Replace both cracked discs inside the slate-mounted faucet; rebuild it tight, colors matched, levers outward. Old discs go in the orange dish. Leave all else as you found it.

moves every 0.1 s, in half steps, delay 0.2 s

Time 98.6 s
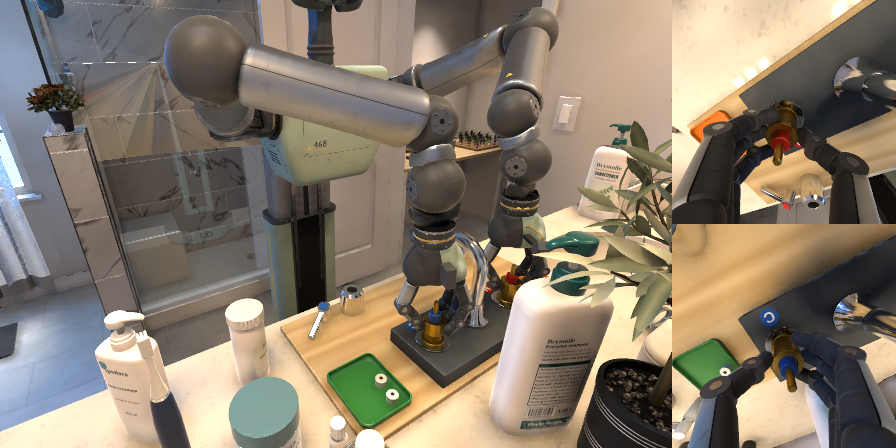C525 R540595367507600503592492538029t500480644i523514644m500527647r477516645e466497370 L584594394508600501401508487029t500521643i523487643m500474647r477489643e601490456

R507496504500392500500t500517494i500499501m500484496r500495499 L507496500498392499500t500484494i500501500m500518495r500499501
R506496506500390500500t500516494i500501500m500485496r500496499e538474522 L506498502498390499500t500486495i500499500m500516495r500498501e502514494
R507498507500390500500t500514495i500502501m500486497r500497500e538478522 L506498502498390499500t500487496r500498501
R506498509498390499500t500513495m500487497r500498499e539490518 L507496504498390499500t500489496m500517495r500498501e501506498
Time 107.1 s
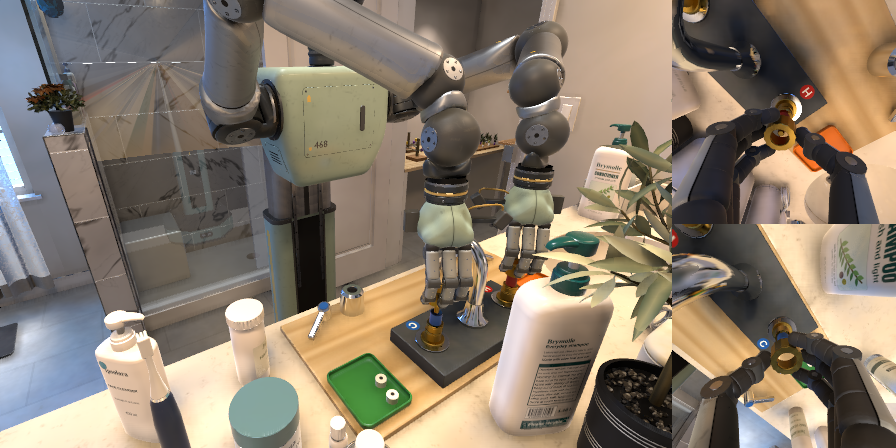C525 R541578369500600492497492400030t500478645i523514645m500525647r477515645e472472384 L585580395498600492523508597030t500521644i523486645m500473647r477484645e611489468

R486504526505590496500 L481482519503550499500
R483504530504592498500t500507498m500488497 L477496525502562497500
R484504532504592498500 L473504530504568498500
R484504533507594497500 L473506530503572499500
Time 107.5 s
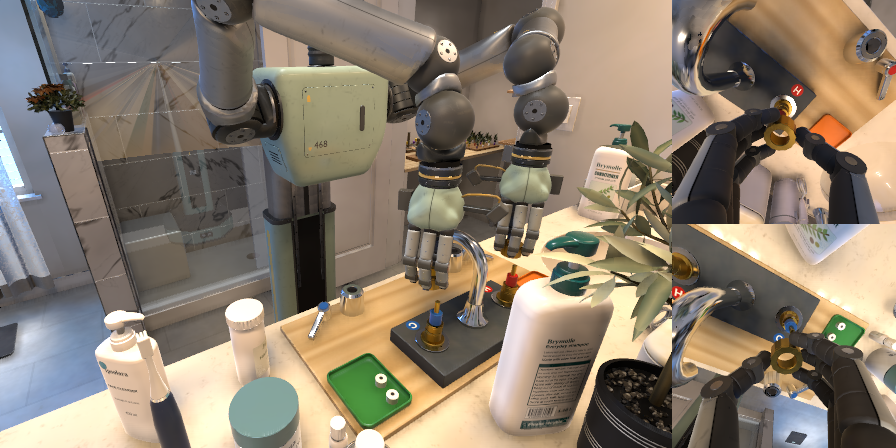C525 R538576374500600496441496419030t500478645i523515645m500525647r477515645e468476380 L582575398497600494551507586030t500521644i523486645m500473647r477484645e610485470

R486506529506594499500e491522485 L472512529502572501500e494490501
R484514528504596500500e495524485 L473518530502572501500e494492498
R485526531504594500500e497532482 L473528530502572501500
R485538531506594502500e498540477 L473538528502574501500e503518488
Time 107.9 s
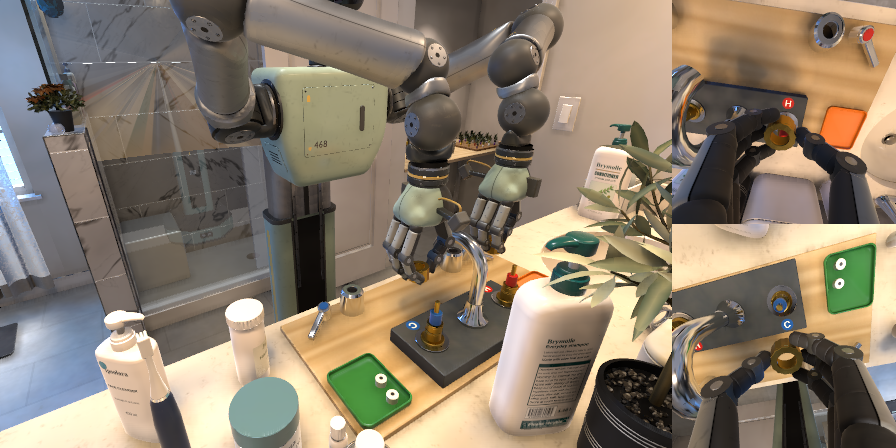C525 R535578380499600499403499477030t500478645i523515645m500525647r477515645e465481377 L577577404496600498588505547030t500521644i523486645m500473647r477484645e609483471

R486544529505594503500 L475546529502572504500e502524485
R486546529505594503500 L475550529502572504500
R485546531504596505500 L475552529501570503500
R483544530504592505500 L476552527500564504500
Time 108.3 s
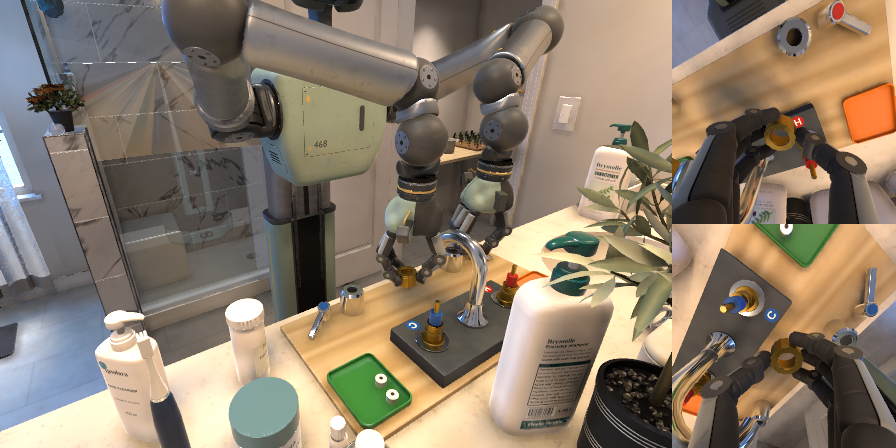C525 R533587387499600504411497546030t500478645i523515645m500525647r477515645e464490372 L571586410494600502600506494030t500521644i523486645m500473647r477484645e610486468

R486546529504588505500e504544486 L480552523500552504500
R488546526504578505500e505540489 L484550518501540503500
R491552518502558504500 L490546512499528502500
R492556512501536503500 L492542509499518502500
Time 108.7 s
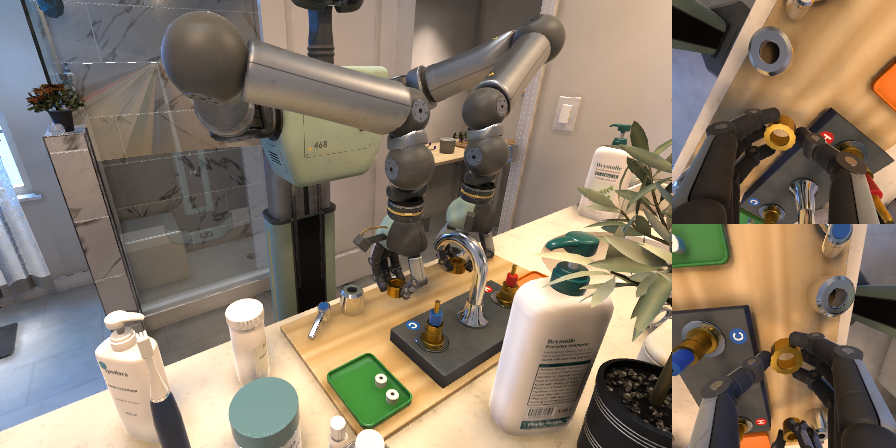C525 R530597393499600507459493591030t500478645i523515645m500525647r477515645e465500369 L567598415493600504587508452030t500521644i523486645m500473647r477484645e609491464

R497542505501516503500 L495528504t500492498
R498526503 L498518503500502500500
hold
R498500503 L499500502
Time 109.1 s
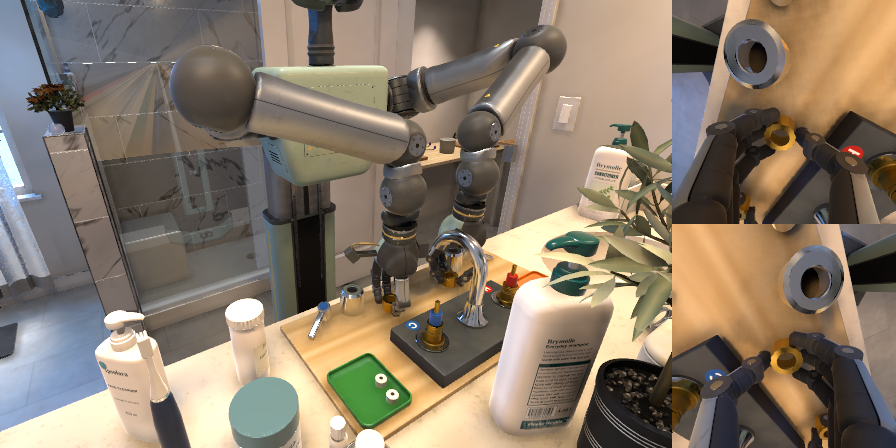C525 R529608395498600509482491598030t500478645i523515645m500525647r477515645e466507367 L565606416493600505581509442030t500521644i523486645m500473647r477484645e610495462

R499500502 L499500502
Lt500493498
Rt500506498m500490497 Lt500494498m500511497
Rt500502499m500496499 Lt500498499m500504499
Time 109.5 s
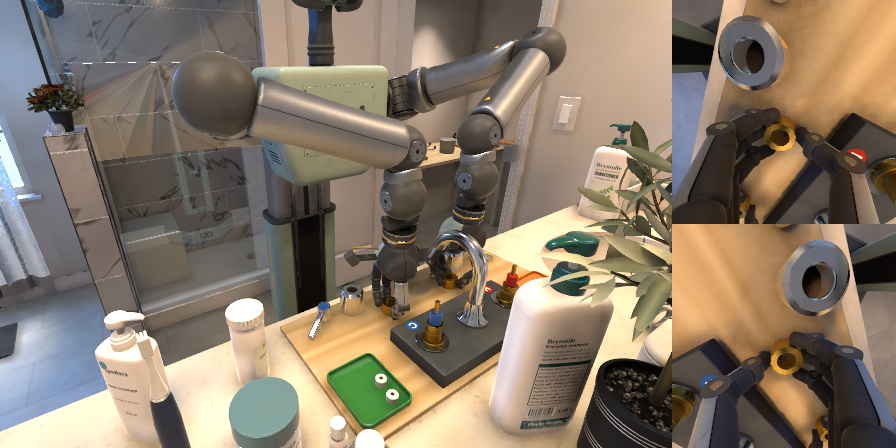C525 R529608395498600508482491598030t500478645i523515645m500526647r477515645e466507367 L565607417493600505581508442030t500521645i523486645m500473647r477484645e610495462

R499500502500502500500t500499500m500501500 L499500502500502500500t500501500m500499500
Ri500501500r500501500 Li500499500r500499500
Rt500499500r500502500 Lt500501500i500498500r500498500
R499500502500502500500t500498500i500502500m500501500r500502500 L499500502500502500500t500501500m500499500r500498500
Rt500496500i500503500m500502500r500503500 Lt500503500i500497500m500498500r500497500
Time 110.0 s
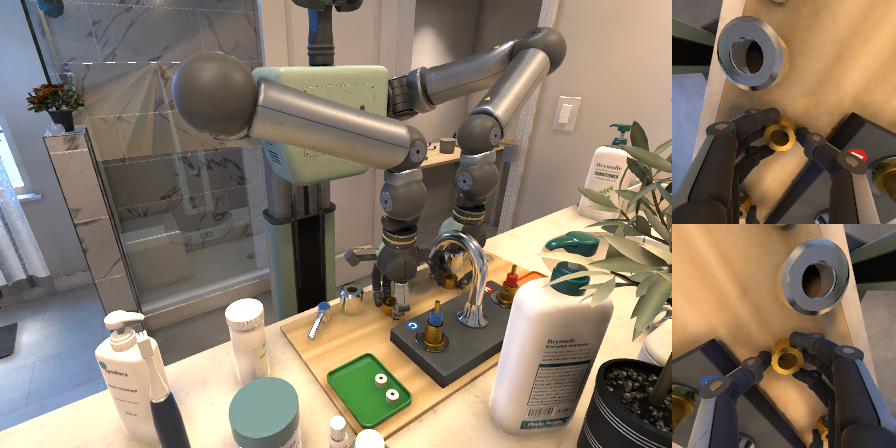C525 R529608395498600508483491598033t500477645i523516645m500528647r477516645e466507367 L565607417493600505581509441033t500522645i523486645m500471647r477483645e610495462

Rt500492501i500509501m500506500r500509501 Lt500508500i500491501m500494500r500492501
Rt500490500i500510501m500504499r500509501 Li500489501m500495499r500491501
Rt500490500i500508501m500501499r500508501 Lt500507500i500490501m500498499
Rt500491501i500505501m500498500 Lt500505501m500501500r500495501
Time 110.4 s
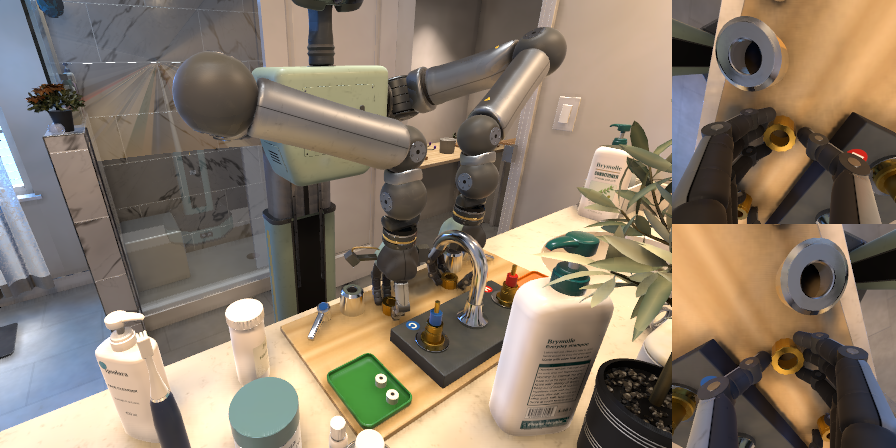C525 R529608395498600508483491598041t500474644i523523646m500532647r477523646e466507367 L565607417493600505580509441042t500527644i523478646m500467647r477477645e609495462

Rm500497500 Lt500504501m500503500
Rm500497500 Lm500503500
R499482502i500501500 L499480502t500503500m500503500
R500444500 L500444500m500503500e496462517
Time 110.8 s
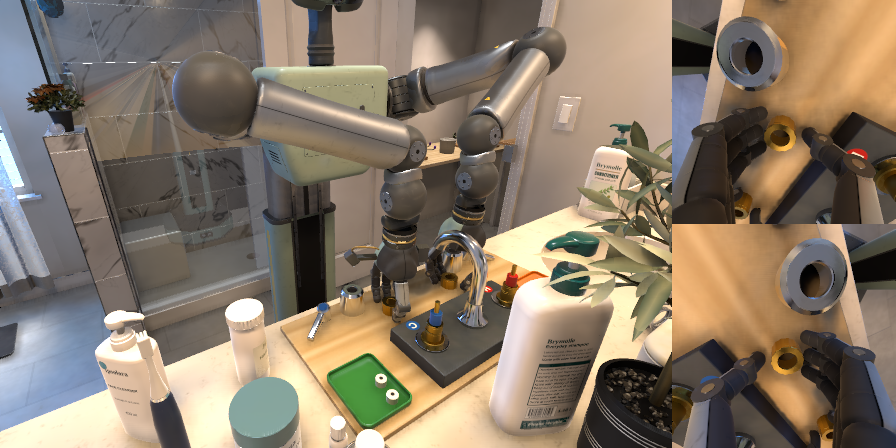C525 R529608395498600508483492598043t500469644i523527647m500529647r477527646e466507367 L565607417493600505580509441044t500530645i523473646m500469647r477472646e609495462

R499408502t500501500r500501500e484430514 L499408502t500499500e493440529
R497386505t500504500e480408523 L498386503e491434537
R499386502498498499500e480412528 L501388503500502500500t500498500e489440536
R502404494498494499500e485420531 L508404495498506499500
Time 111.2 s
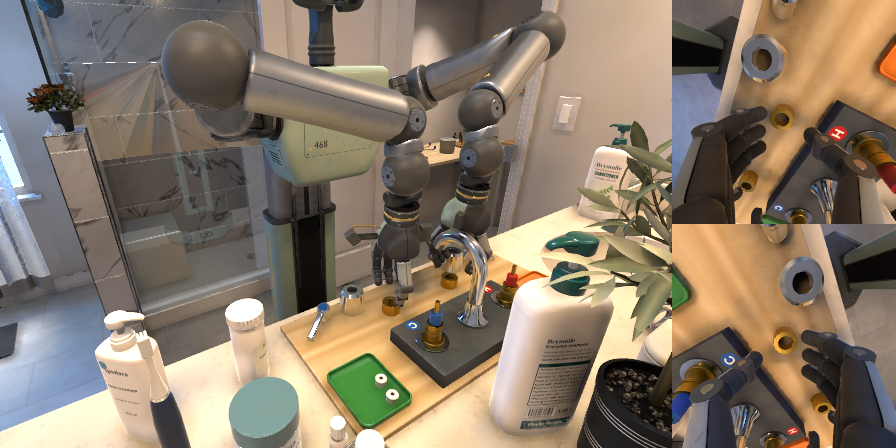C525 R529591395499600508484492598044t500467645i523528647m500529647r477528646e463494370 L565590416493600505580508441042t500531645i523472646m500471646r477472646e608484468

R507436471497480498500e494442527 L523436479498518496500t500499500
R516470441492462497500 L545470460496534495500
R521492426492452497500 L556492450494544494500
R520502432492456497500 L553502453493542493500
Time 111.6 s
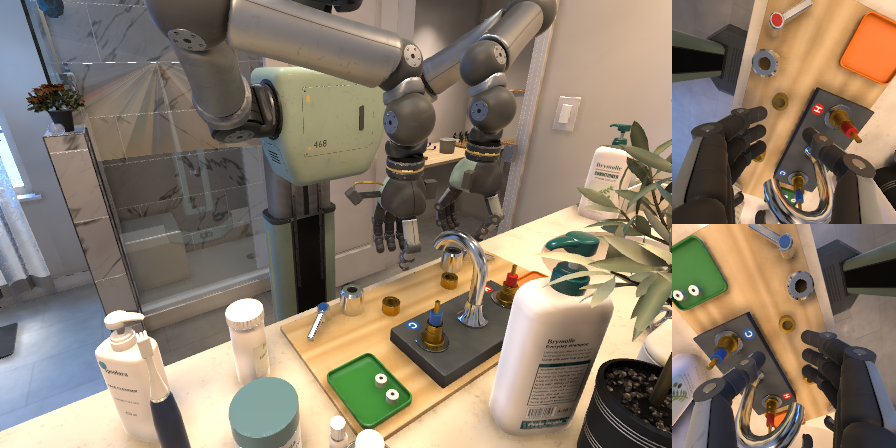C525 R530576388500600505468495595042t500469645i523528647m500529647r477528646e461481376 L571575412496600503571505430041t500530645i523472646m500472646r477472646e605476472

R512502455492468497500 L538502470494528494500
R502498482494484498500 L515500491498514496500
L499496502498504499500
R498498503
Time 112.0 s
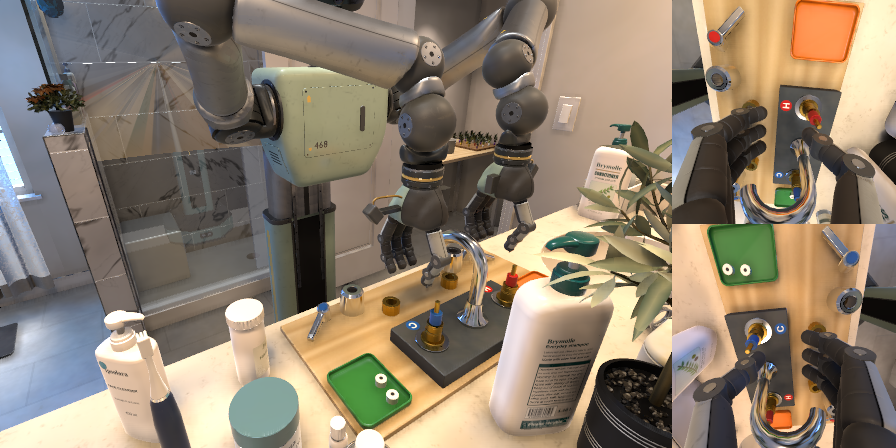C525 R534577377500600500446500584042t500469645i523528647m500529647r477528646e462480376 L579575404500600501554500416041t500530645i523472646m500472646r477472646e604475470

hold
Lt500501501i500496501m500498501r500497501
Lt500512503i500484502m500488503r500484502
Lt500528504i500459501m500473503r500459501
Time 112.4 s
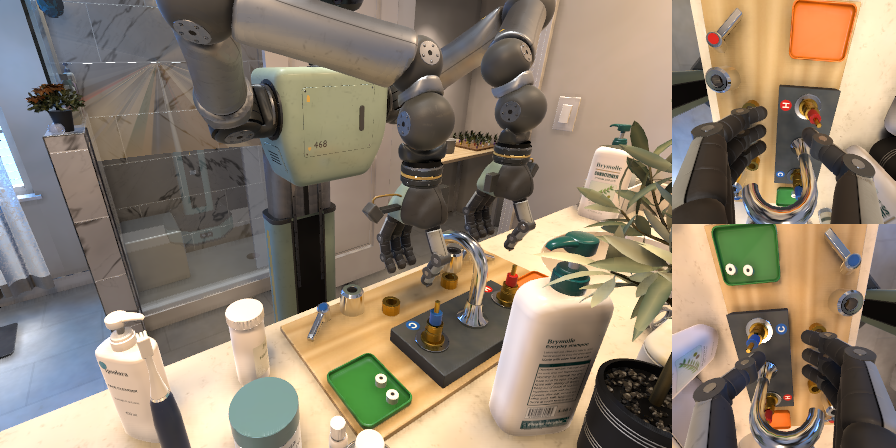C525 R534577377500600500446500584041t500469645i523528647m500529647r477528646e463480376 L579575405500600500553500415041t500530645i523472646m500471647r477472647e604475470

Lt500539500i500439488m500464500r500439488
Lt500535497i500446482m500467497r500446482
Lt500523495i500470486r500471487
L499500502t500511497i500487492r500485490
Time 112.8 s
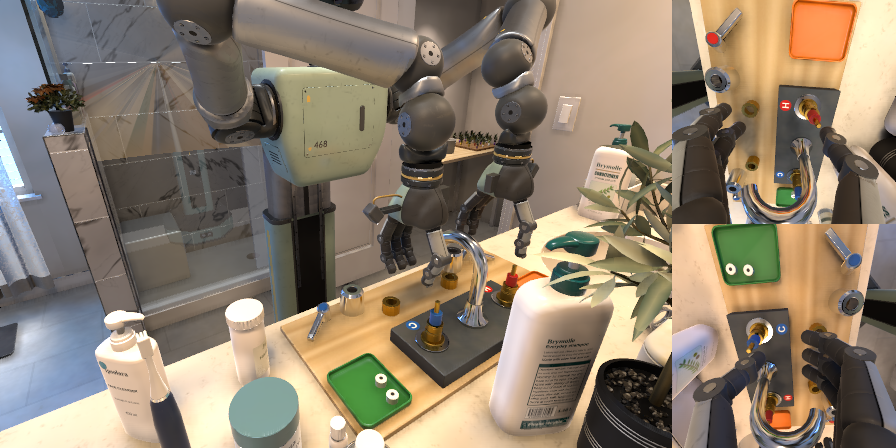C525 R533577377500600500446500584041t500469645i523528647m500529647r477528646e463480376 L579575405500600500554500416111t500564648i523414640m500436649r477414640e604475470

Lt500505498i500493495r500492494
Li500495496
Rt500499500i500503501m500501500r500503501 Li500497497
Rt500489503i500520503m500511503r500515502
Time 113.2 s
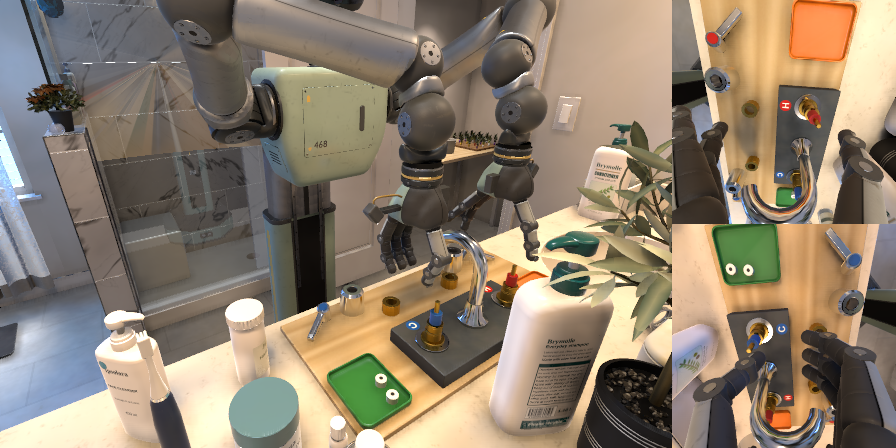C525 R534577377500600500446500584041t500469645i523528647m500529647r477528646e463480376 L579575405500600500554500416126t500575645i523399630m500427647r477399630e604475470

Rt500472504i500546499m500528504r500541501 Li500499499
Rt500461500i500557490m500538500r500561488 Li500497497
Rt500465497i500547484m500533497r500555482
Rt500477496m500520496r500530486
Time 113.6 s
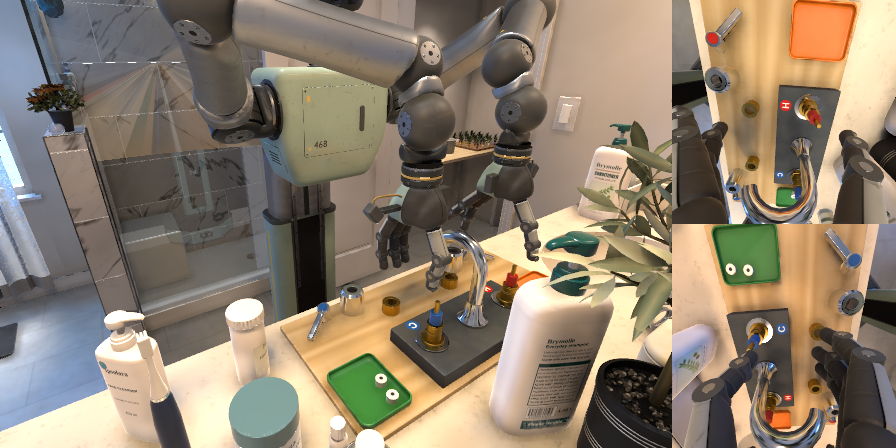C525 R534577377500600500446500584089t500447649i523570648m500554651r477567648e463480376 L579575405500600500554500416126t500575645i523400631m500427647r477397629e604475470

Ri500513491r500512492
Rt500495498i500509493r500507494 Li500498498
Rt500498499
R500500500t500502499i500505496m500498499 L500498500t500496500m500503500
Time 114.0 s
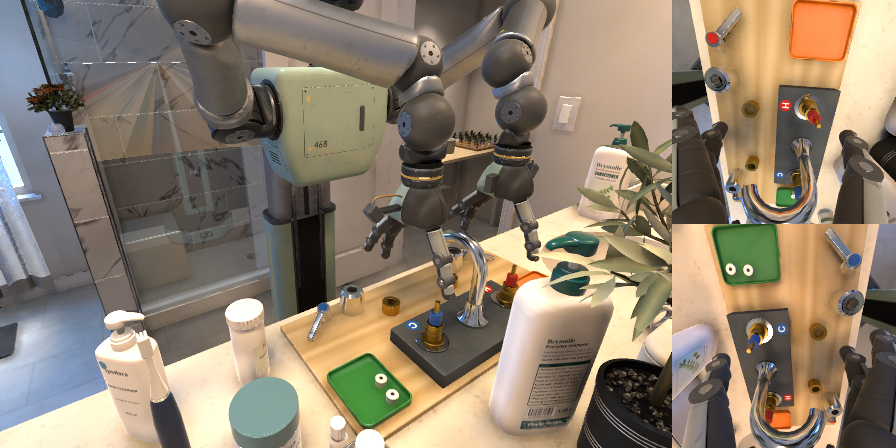C525 R534577377500600500446500584126t500425646i523597633m500573647r477599632e463480376 L579575405500600500554500416126t500575645i523400631m500427647r477397629e604475470

R503500495502500501500t500506500m500494500 L503500495t500493500m500506500
R507502493t500509500m500491500 L505502492502500501500t500490500m500509500
R508502491502500501500t500510500m500490500 L505502489t500490500m500510500
R508502488t500509499m500490499 L505502489502500501500t500491500m500510500
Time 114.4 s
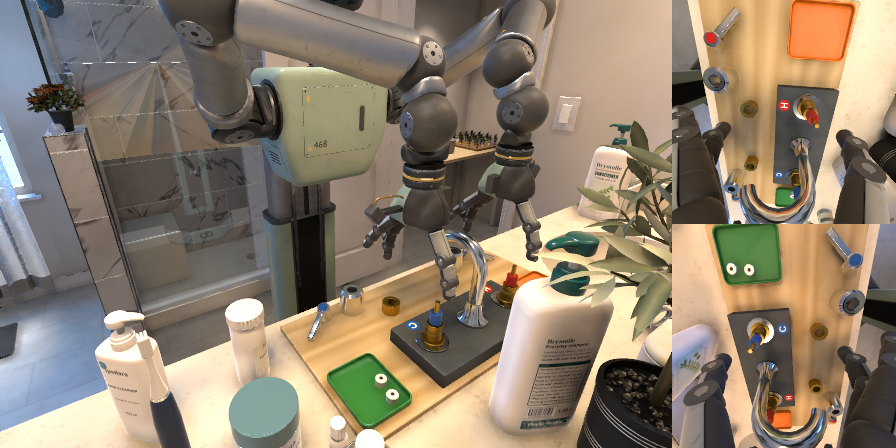C525 R534577376500600501446499584119t500431646i523602629m500567647r477602629e464481376 L580576403500600500554501416118t500569645i523400632m500433647r477397629e603476469

R506502490502500501500t500508499m500490499 L506502490502500501500t500492500m500510500
R507502493t500506499m500490500 L506502490502500501500t500494500m500510500
R508500491502500501500t500506499m500489500 L505500489t500494500m500510500
R508500491t500507500m500489500 L505500489502500501500t500493499m500510499
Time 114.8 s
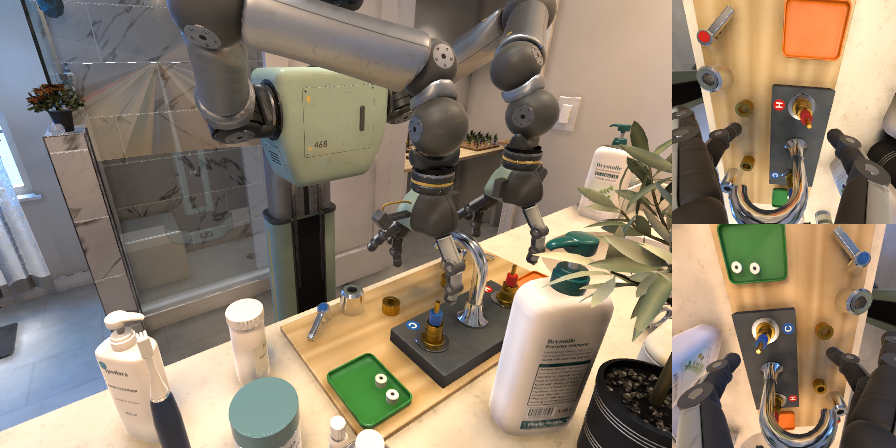C525 R536578374499600502446498584096t500441645i523602629m500554646r477602629e466481376 L582576401499600502553502416095t500559645i523400632m500446647r477397629e602477467

R508502491502500501500t500508500m500488500 L506502490t500493499m500511499
R506502490t500508500m500489500 L506502490t500492500m500511500
R504500493t500509500m500488500 L503500492502500501500t500492500m500511500
R503500495t500509500m500488500 L502500494t500491500m500511500
